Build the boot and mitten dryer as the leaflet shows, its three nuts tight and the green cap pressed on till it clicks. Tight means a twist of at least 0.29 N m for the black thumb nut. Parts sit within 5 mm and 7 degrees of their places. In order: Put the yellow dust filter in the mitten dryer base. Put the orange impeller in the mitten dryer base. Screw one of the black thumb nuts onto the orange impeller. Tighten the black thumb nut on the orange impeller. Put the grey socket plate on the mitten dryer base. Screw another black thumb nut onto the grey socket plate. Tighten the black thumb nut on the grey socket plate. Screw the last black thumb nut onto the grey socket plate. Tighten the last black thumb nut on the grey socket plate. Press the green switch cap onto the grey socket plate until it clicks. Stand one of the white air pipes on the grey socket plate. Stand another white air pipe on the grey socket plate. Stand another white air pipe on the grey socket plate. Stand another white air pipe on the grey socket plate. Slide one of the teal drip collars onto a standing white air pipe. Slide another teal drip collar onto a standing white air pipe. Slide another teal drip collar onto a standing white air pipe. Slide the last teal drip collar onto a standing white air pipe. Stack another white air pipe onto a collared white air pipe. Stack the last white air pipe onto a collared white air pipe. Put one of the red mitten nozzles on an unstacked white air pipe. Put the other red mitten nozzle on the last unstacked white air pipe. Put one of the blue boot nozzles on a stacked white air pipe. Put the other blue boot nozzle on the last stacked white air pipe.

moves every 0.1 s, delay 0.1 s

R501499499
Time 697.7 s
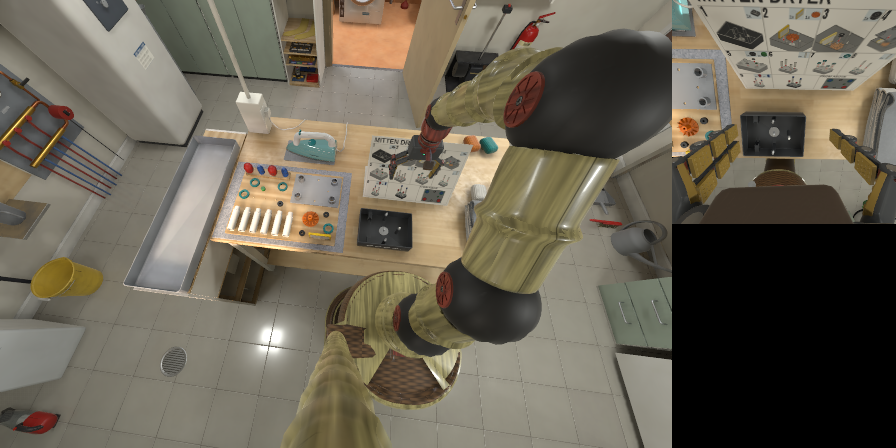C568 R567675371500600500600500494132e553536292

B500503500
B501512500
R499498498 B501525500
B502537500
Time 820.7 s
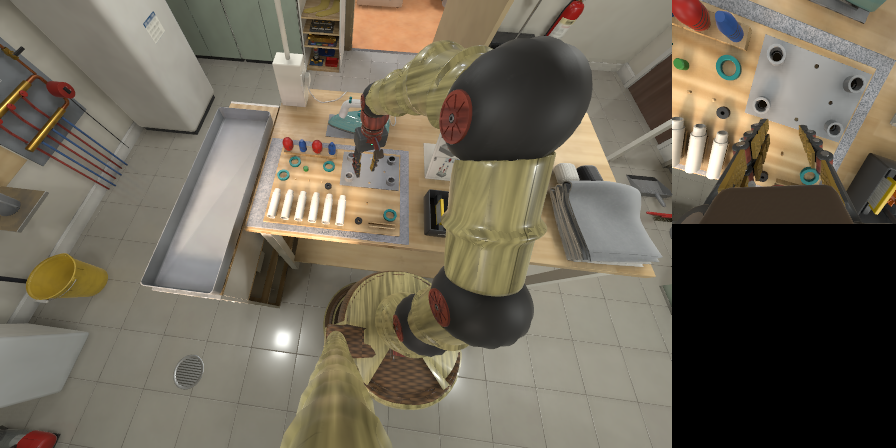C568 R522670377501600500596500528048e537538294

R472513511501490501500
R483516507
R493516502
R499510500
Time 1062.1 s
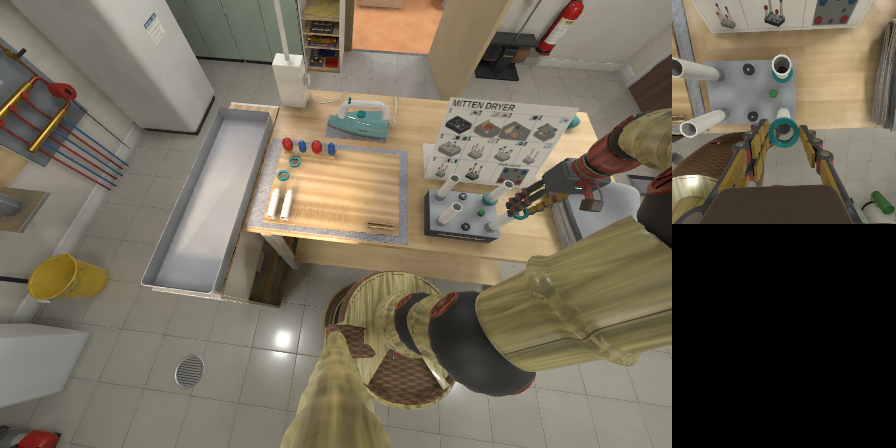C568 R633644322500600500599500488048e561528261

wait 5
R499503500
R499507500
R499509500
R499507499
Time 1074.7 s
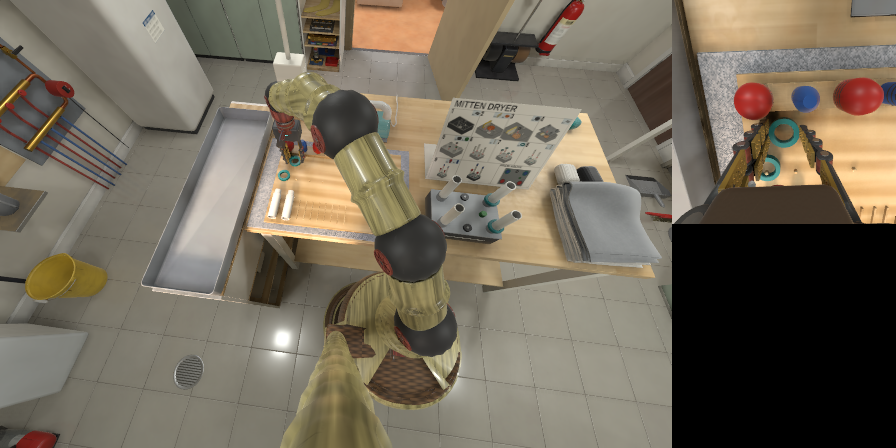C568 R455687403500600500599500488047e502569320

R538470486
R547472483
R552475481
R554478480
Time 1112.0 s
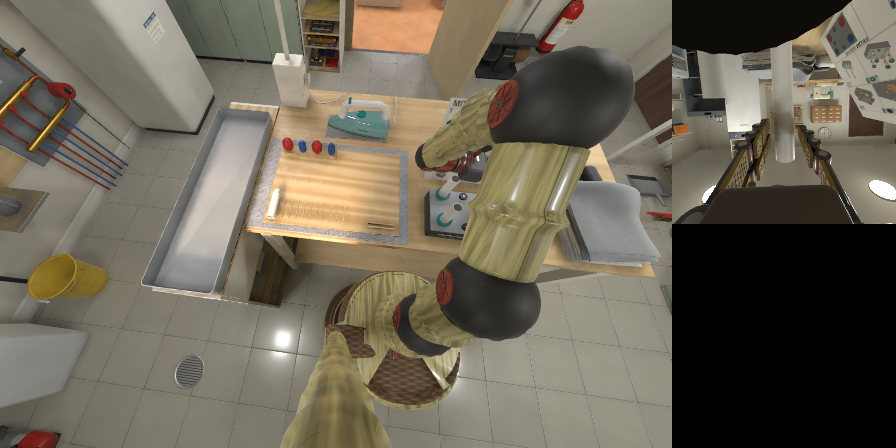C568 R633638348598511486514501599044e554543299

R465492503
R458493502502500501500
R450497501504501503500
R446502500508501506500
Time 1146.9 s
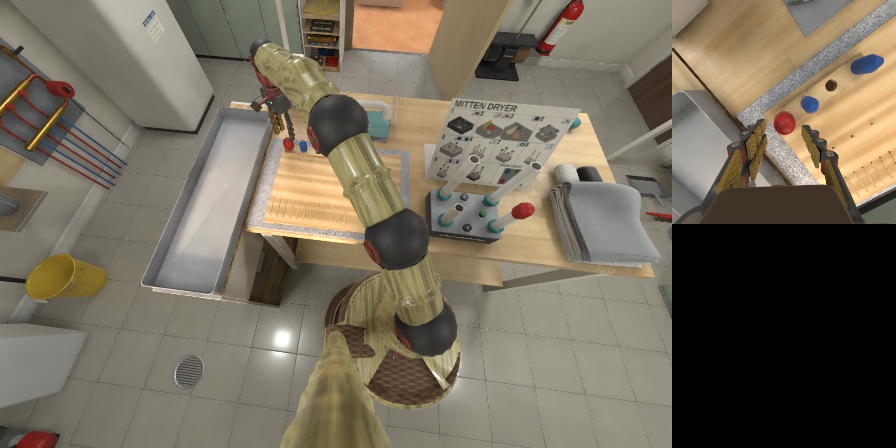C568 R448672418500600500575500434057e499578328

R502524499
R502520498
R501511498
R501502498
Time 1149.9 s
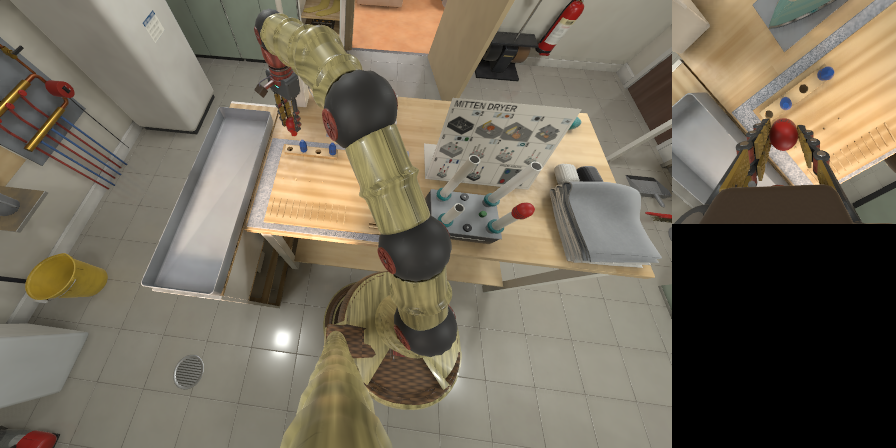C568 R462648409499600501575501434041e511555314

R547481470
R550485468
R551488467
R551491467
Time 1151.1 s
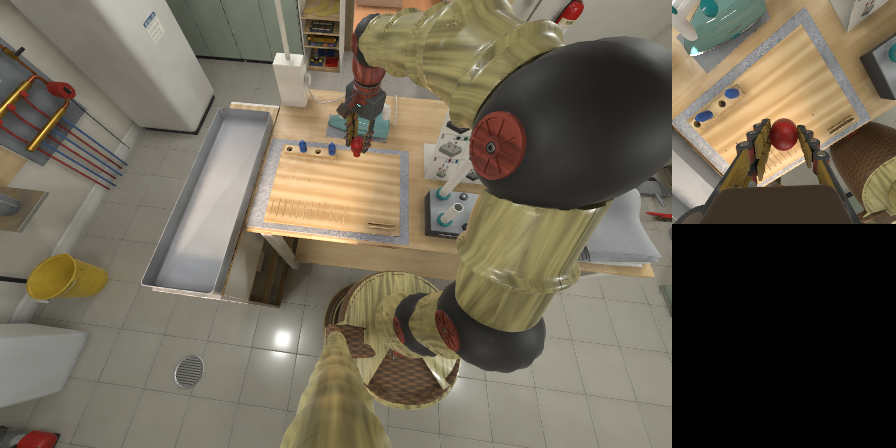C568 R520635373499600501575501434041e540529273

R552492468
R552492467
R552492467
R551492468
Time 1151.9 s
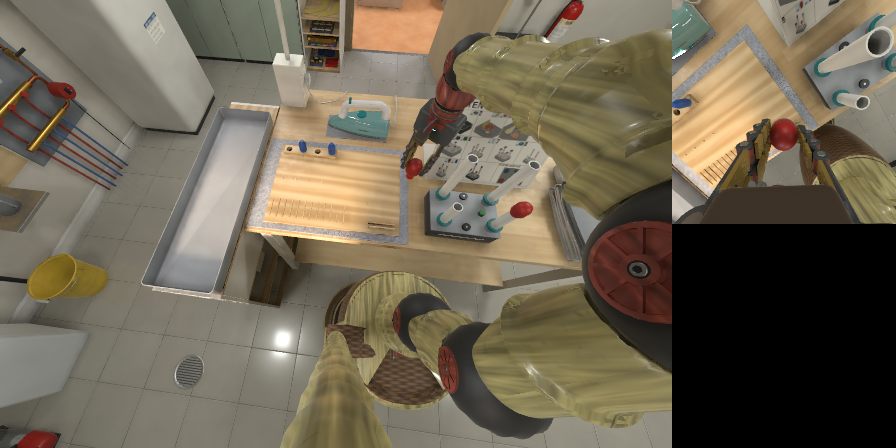C568 R557630349499600500575501434041e546525251

R552495467
R552497467
R550500469
R542505474
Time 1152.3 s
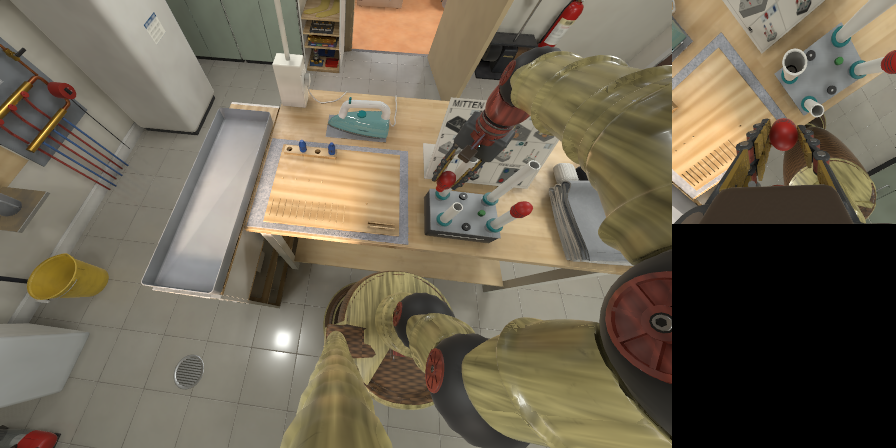C568 R580629335499600501575501434041e543525243

R533509480
R520514487
R510515493
R503511497
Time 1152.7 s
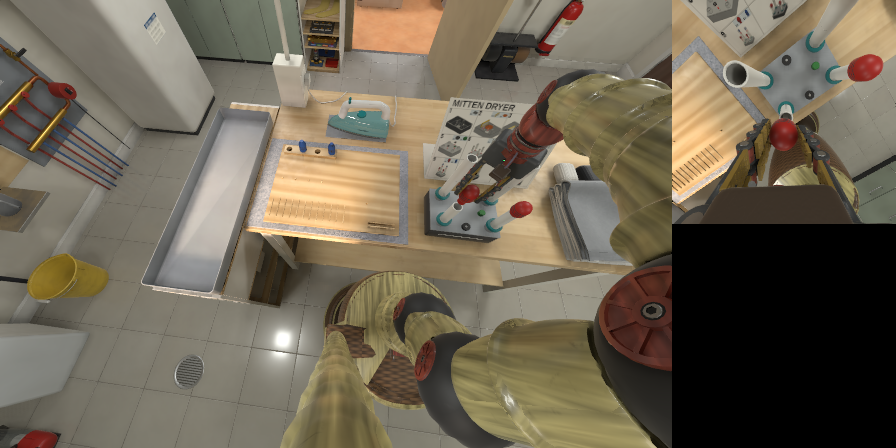C568 R591633328499600500575500434041e543526244

hold
hold
hold
hold
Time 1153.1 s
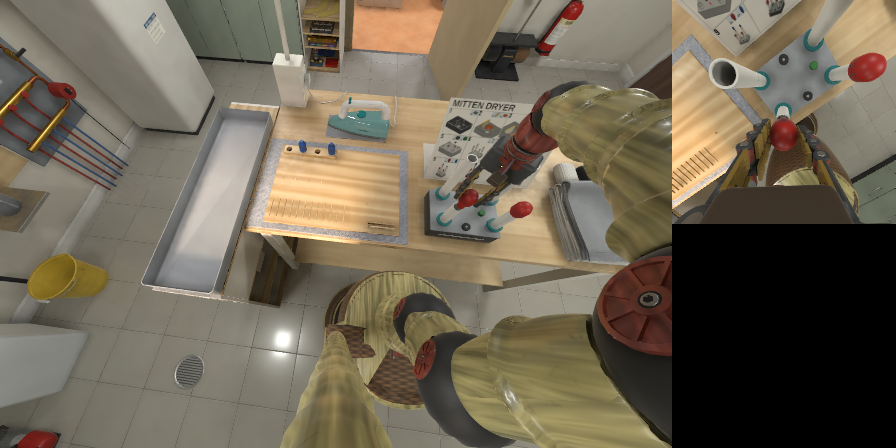C568 R591635328500600500575500434041e544526244

hold
R500499500
R499499500
hold
hold
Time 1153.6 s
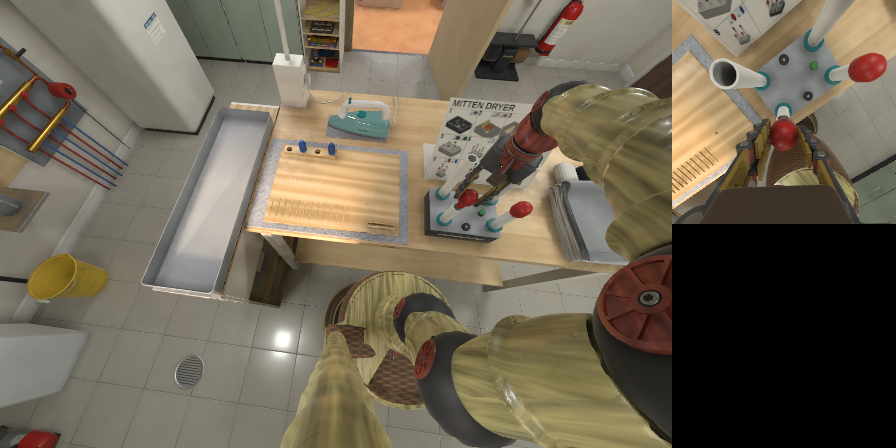C568 R591635328500600500575500434041e544526244

hold
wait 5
R501505500
R502511501
R502514500
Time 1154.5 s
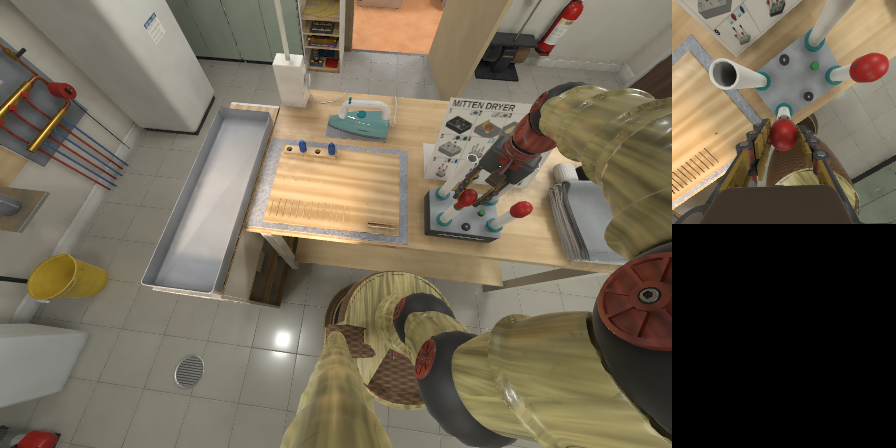C568 R591638328500600499575500434041e545526246

R501512500
R500512499
R499511498
R500507498
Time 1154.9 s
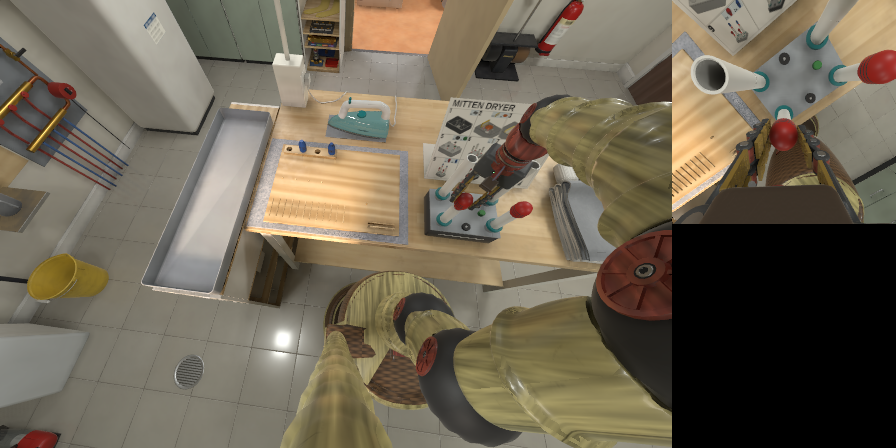C568 R591643328500600499575500434041e546526248

hold
hold
R501500499500500499515
hold
hold
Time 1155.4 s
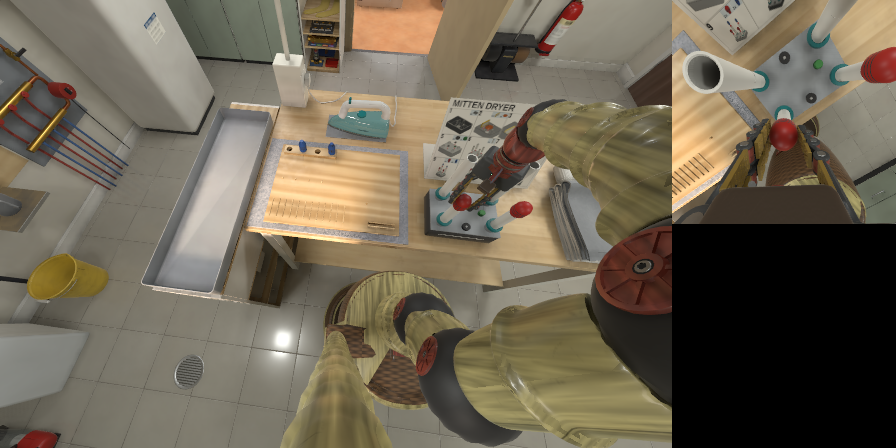C568 R591644329500600500575500434041e546526248

R501500499500500500500
hold
R500498499
hold
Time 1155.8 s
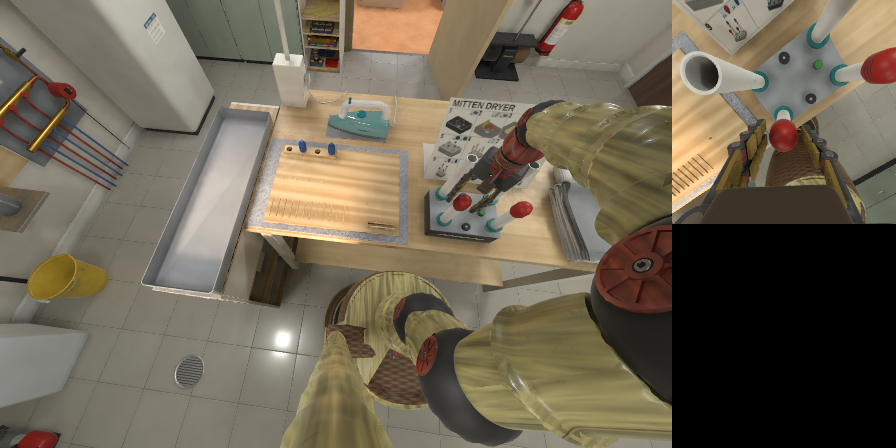C568 R592644328500600500575500434057e546526248

hold
hold
R500488499
R499477499500500500487
R497470502
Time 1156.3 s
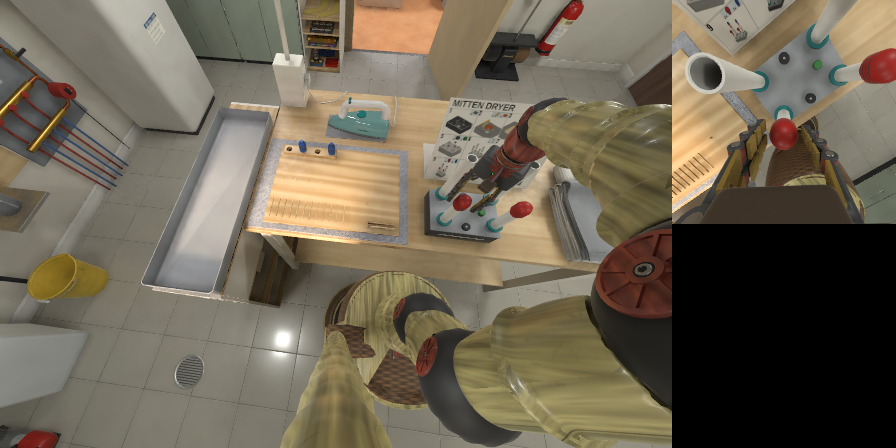C568 R591642328500600500575500434057e545526247

R492472505500499500500
R483478514500498500500
R474485523500497500500
R464494530500495501500
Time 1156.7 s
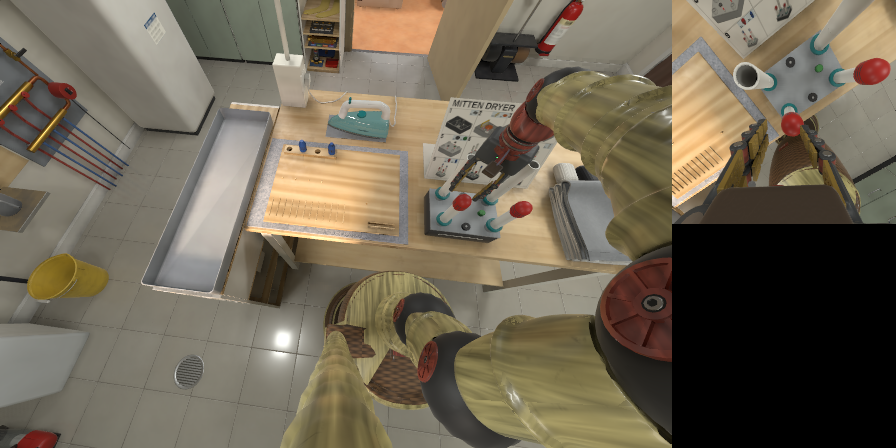C568 R585631334501600500577499436045e544525245

R460500535500493501500
R457506535500492501500
R457508536501492501500
R457510535501492501500
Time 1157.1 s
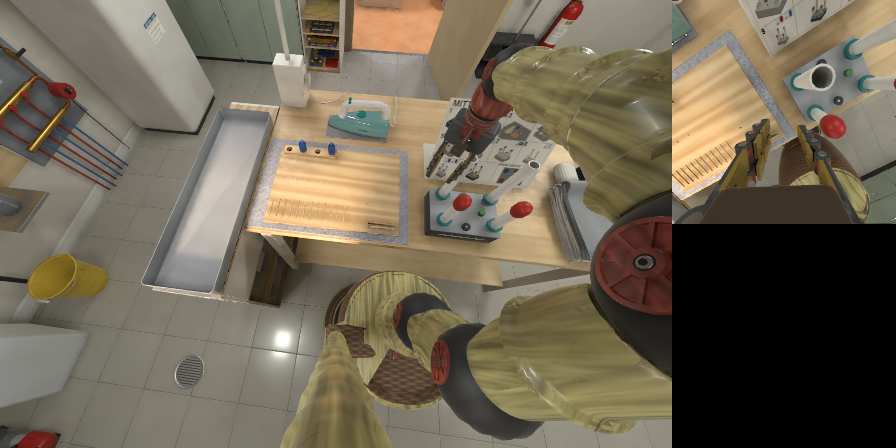C568 R571633346501600499582498443044e546525251

R458512535501492501500
R458513535501492501500
R458513536501491501500
R458513536501491502500
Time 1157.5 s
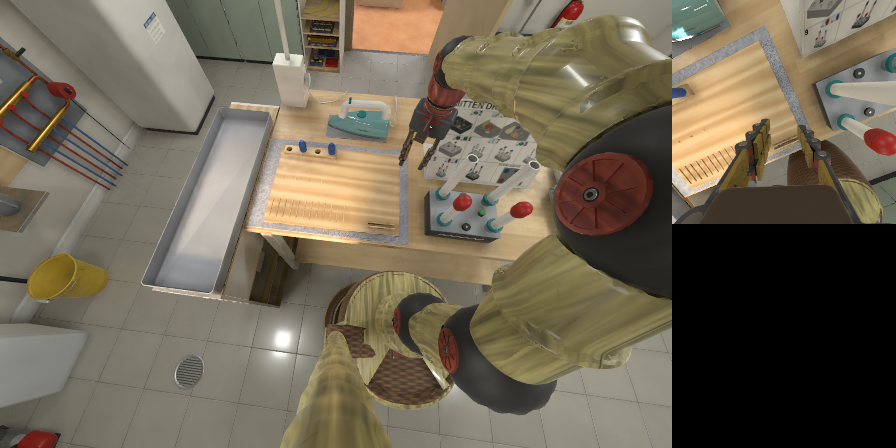C568 R552638363502600499589498454044e546528267

R458514536501492502500
R459514535501492501500
R459513535501492501500
R459513535501492501500
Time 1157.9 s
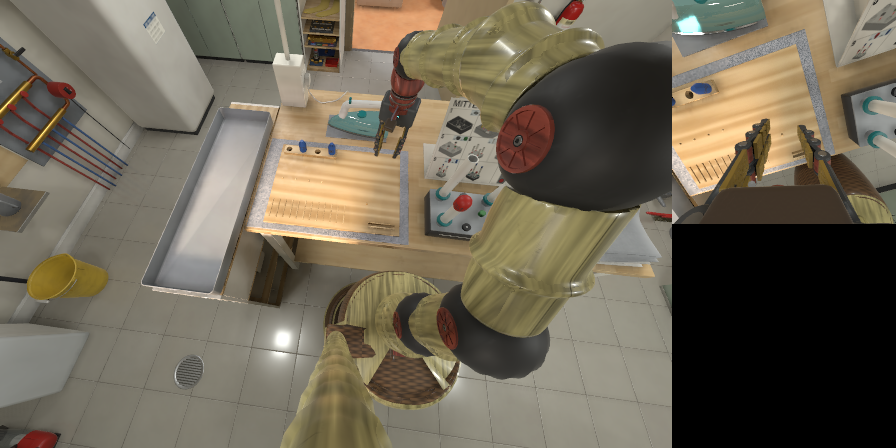C568 R535644378501600499593499464044e542532282

R459513536501492501500
R459513536501492501500
R459513536501492501500
R459514535501492501500
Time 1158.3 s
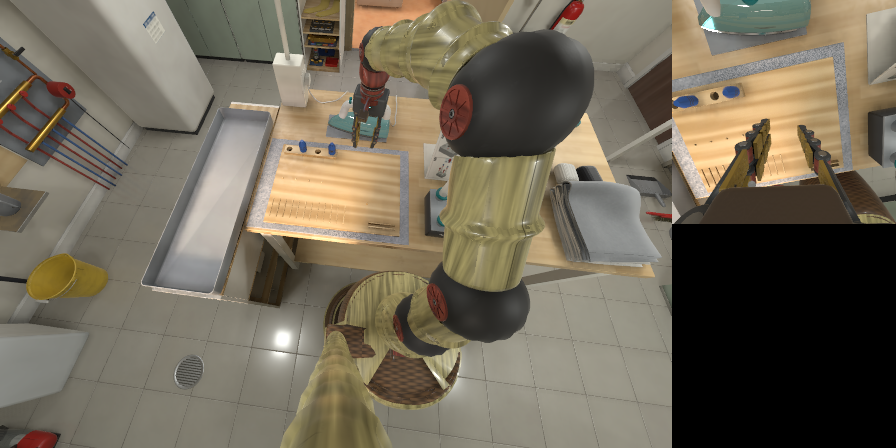C568 R518649392501600499597499474044e535539297

R460516535501492501500
R461518535501492501500
R462520534501492501500
R467522529
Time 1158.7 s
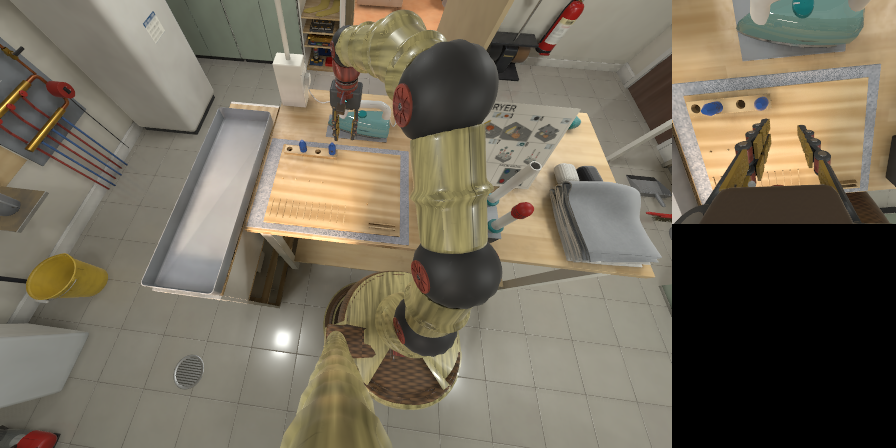C568 R504656405501600499599499484044e529546308

R475523522502497501500
R486521513
R495517505
R500510501501500501500
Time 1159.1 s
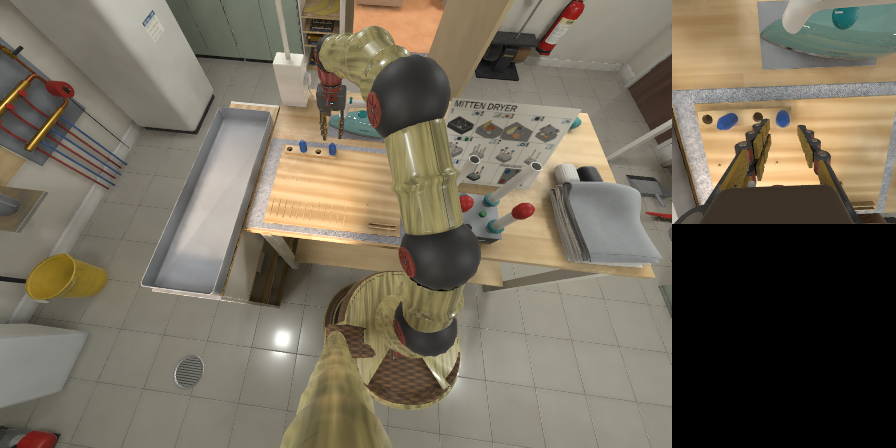C568 R495666413501600500599499488044e523556318

hold
hold
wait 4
R502498498
hold
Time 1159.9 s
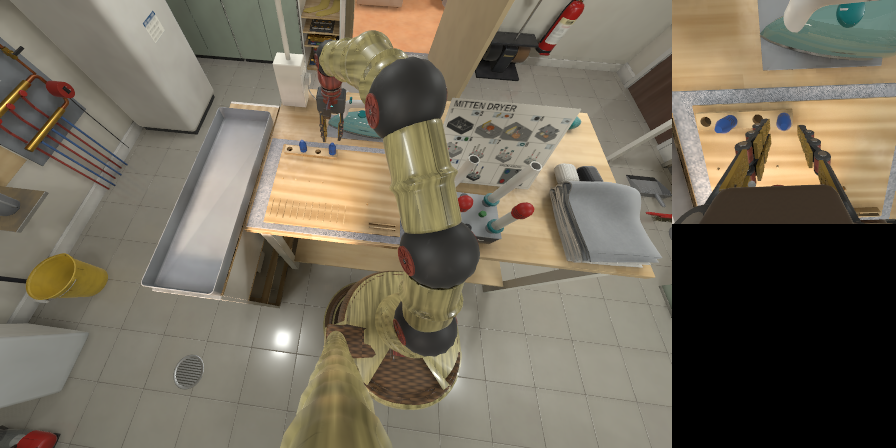C568 R494667413500600500599500488044e523557319

hold
R501498499
hold
R501499499
R500506498
R500514498
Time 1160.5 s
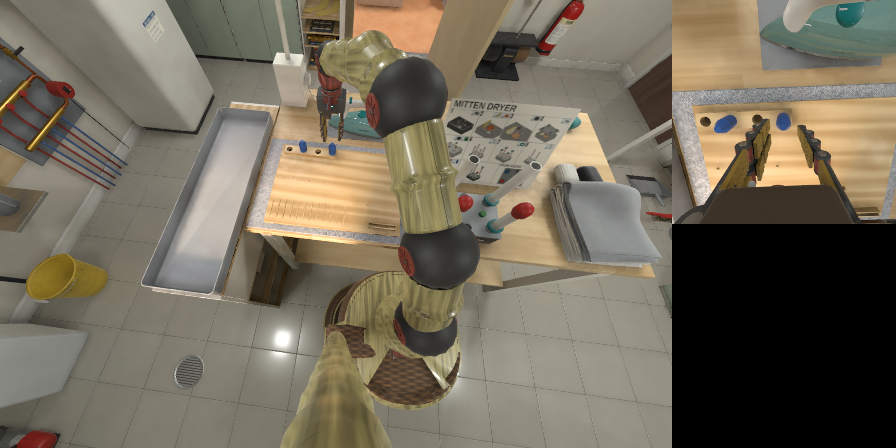C568 R494667413500600500599500488044e523557319

R500520498
R500520499
R500520498
R501519498
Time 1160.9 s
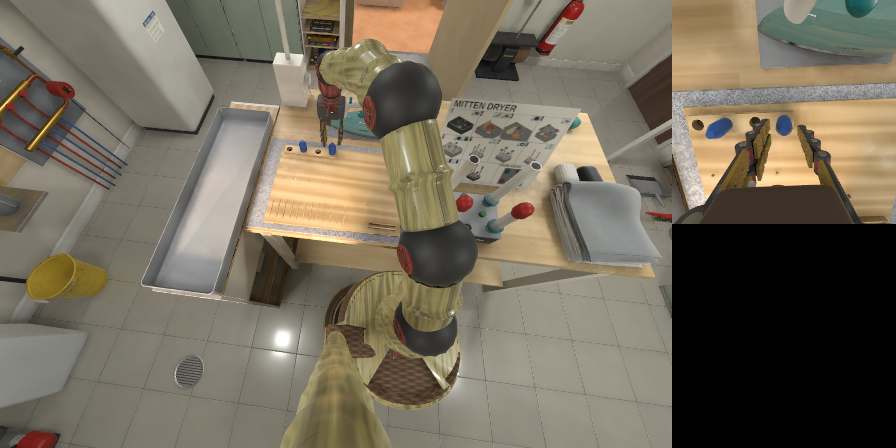C568 R494675413500600500599500488044e522561321

R501517498
R501514499
R501508499
hold
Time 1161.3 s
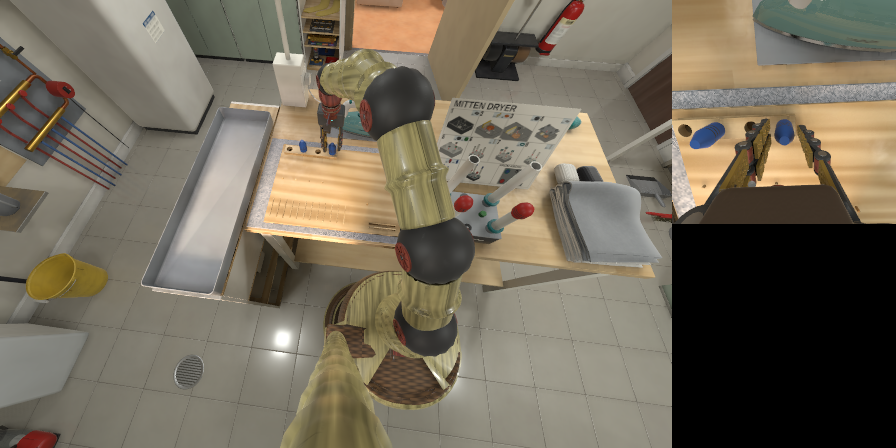C568 R494683413500600500599500488044e521563323

hold
R501498498500500500460
R501498498500500500460
R501498499500500500460
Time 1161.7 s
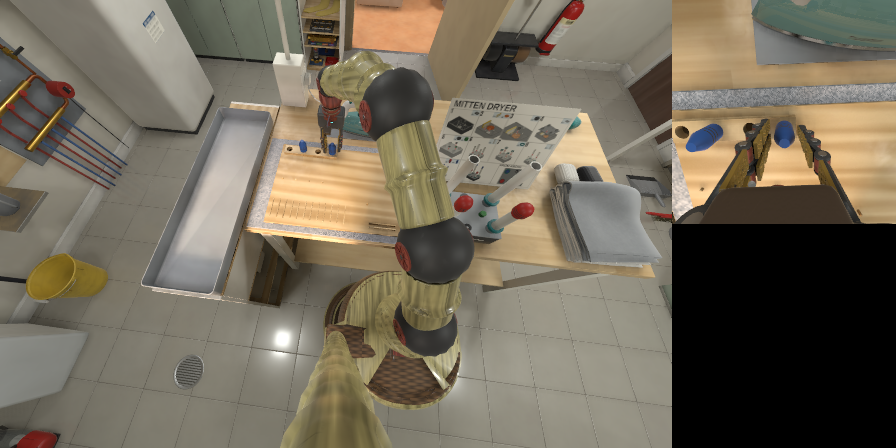C568 R494683413500600500599500488044e521563323

hold
R501498499500500501462
hold
hold
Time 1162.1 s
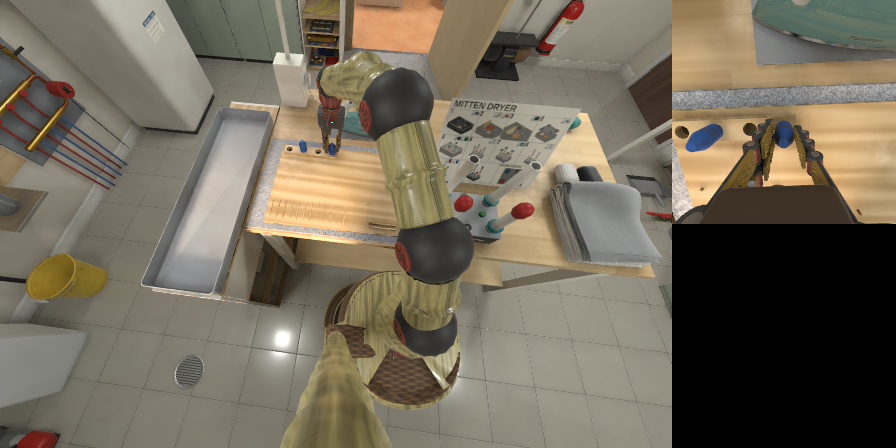C568 R494683413500600500599500488030e521563323

hold
hold
hold
R501488499
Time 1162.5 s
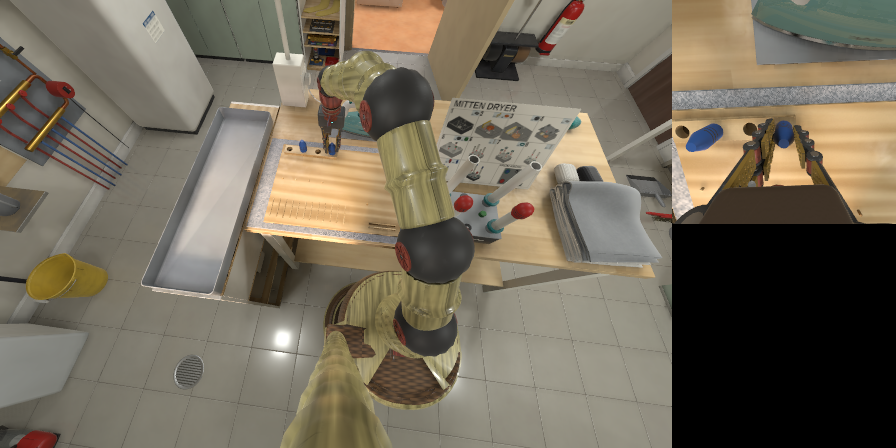C568 R494683413500600500599500488029e521563323

R501478498
R504468498
R508466495500500500500
R520463491
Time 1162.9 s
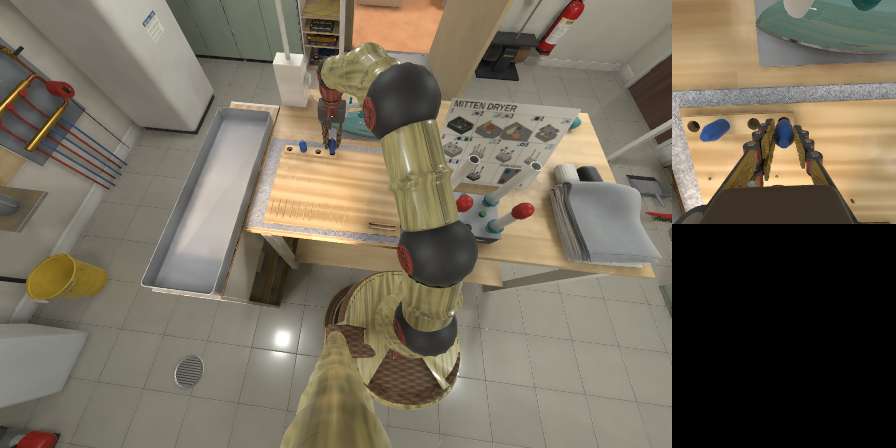C568 R495673412500600500599500488029e523558320

R530461486
R540462481
R545465479
R548470478
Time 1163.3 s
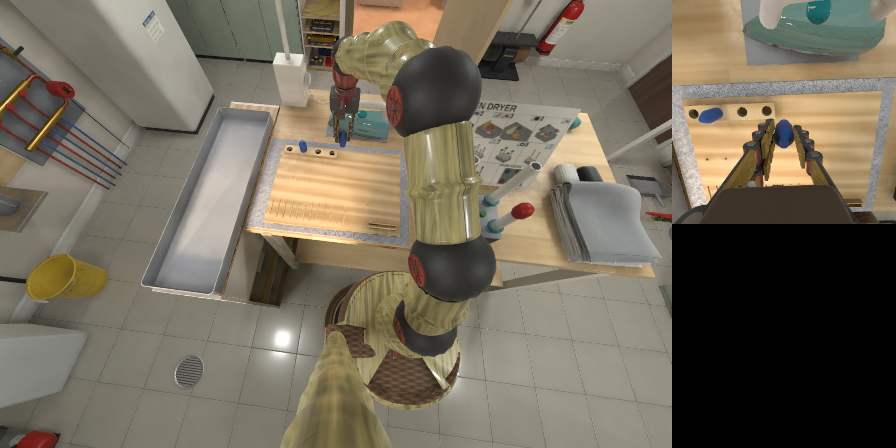C568 R509659406499600501599501488029e531548310

R549473478
R550475477
R551476476
R551477476
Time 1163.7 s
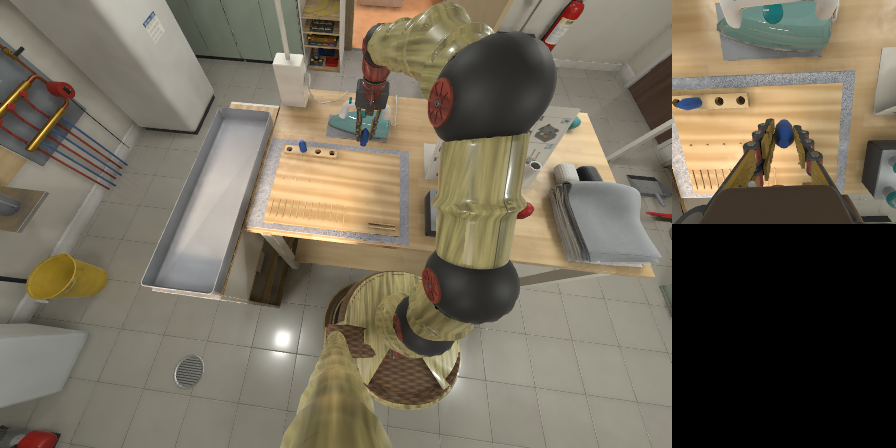C568 R526650398499600501599501488029e537541302

R551477476
R551477477
R551477477
R551477476
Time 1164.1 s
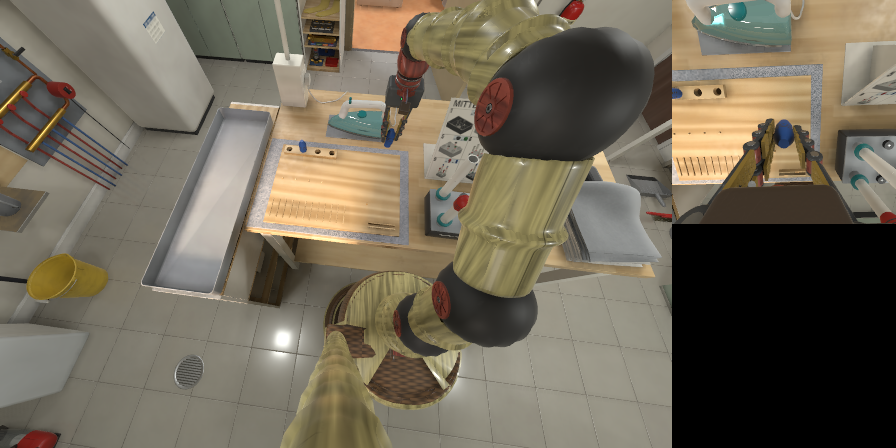C568 R548640388499600501599501488029e546534289

R552477476
R552477476
R552477477
R551477477
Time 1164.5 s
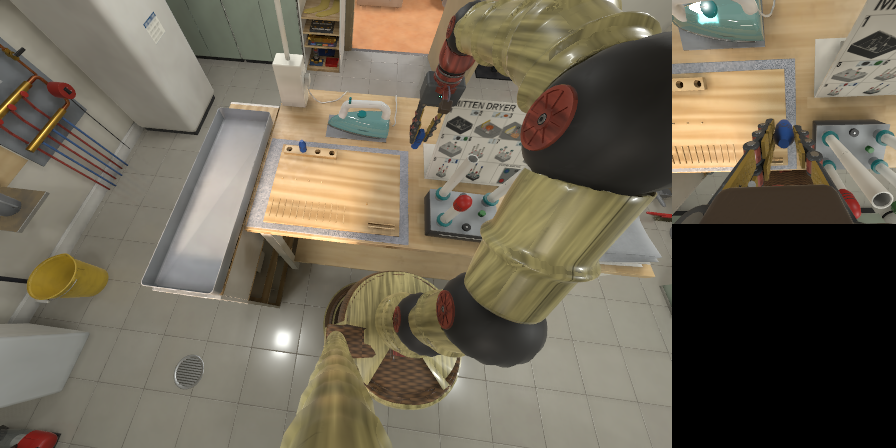C568 R568632379499600501599501488029e551530280

R551477477
R552477477
R552477477
R551477477
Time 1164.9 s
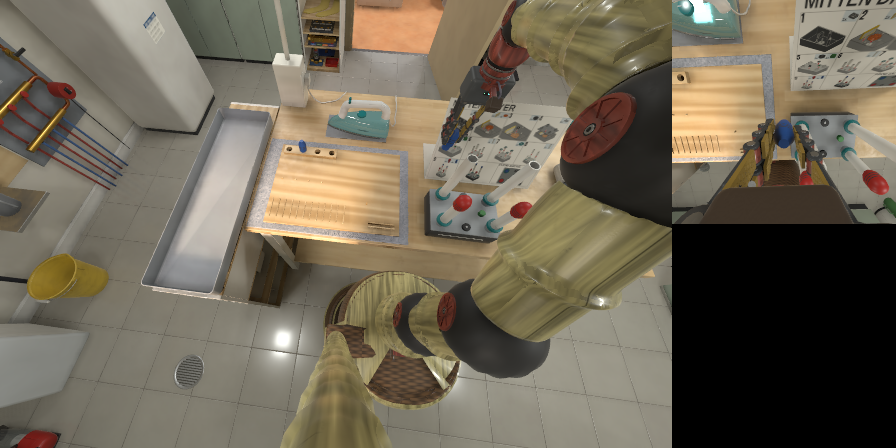C568 R588623370499600500599501488029e555528273

R551477477
R551477477
R551478476
R552479476
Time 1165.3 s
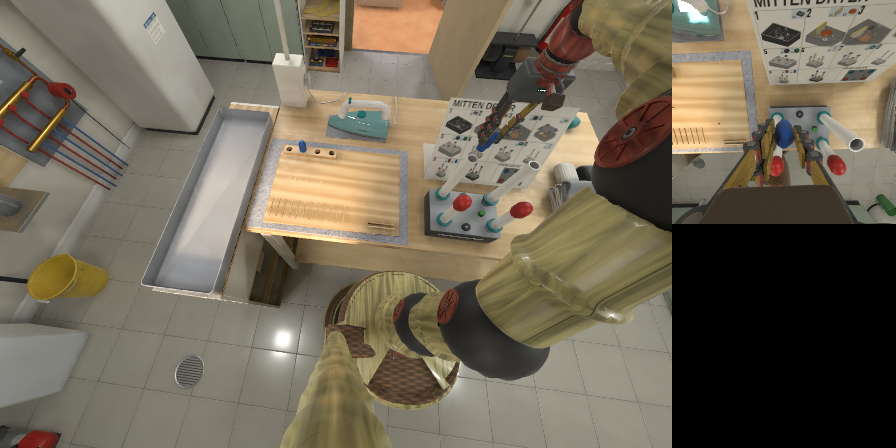C568 R605615362499600500599501488029e557528270

R552479477
R551483477
R548486478
R540493481
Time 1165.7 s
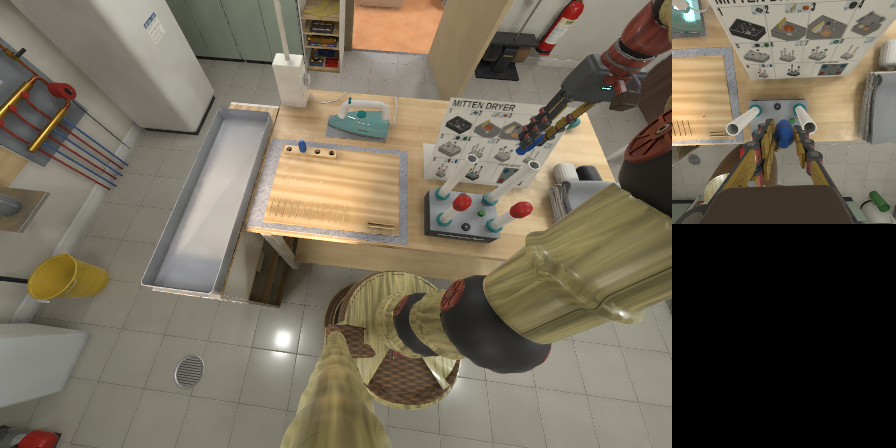C568 R628608352499600500599501488029e563528270

R529500486
R517508491
R507512496
R501509498
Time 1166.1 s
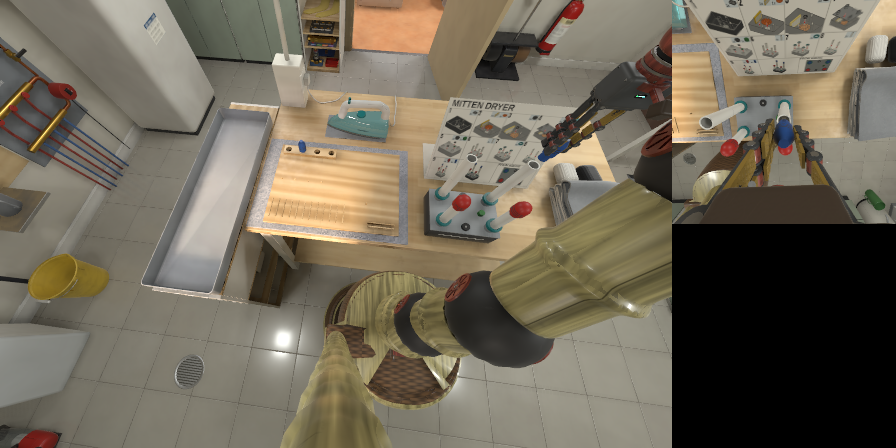C568 R636609348499600500599501488029e566529270

R499503499
hold
hold
hold
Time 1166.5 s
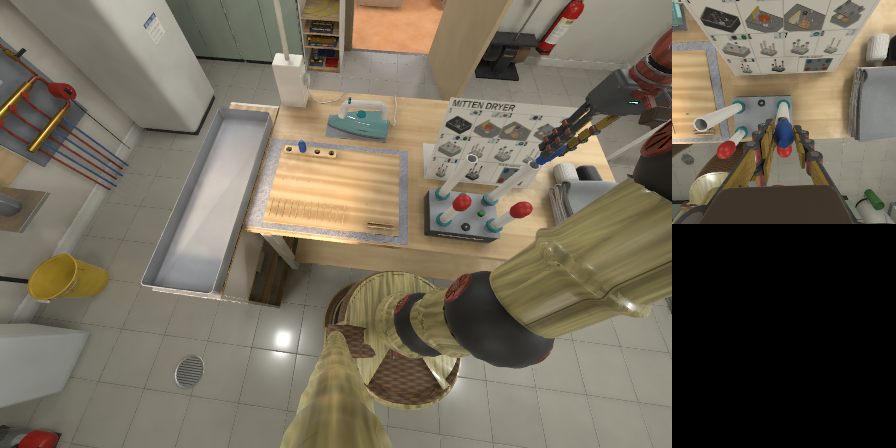C568 R637611348500600500599500488029e567529271

hold
R497498499
hold
R497498499
hold
